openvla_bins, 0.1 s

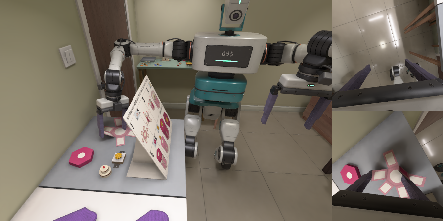R -252 96 747, -14 90 41, 69 -21 69, 104. L 421 42 551, 1 84 55, -98 -11 18, 128. Base. Camera 512, -1 -84 -55

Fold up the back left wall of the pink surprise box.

129 127 128 126 127 130 202 128 128 128 128 128 128 255 128 128 128
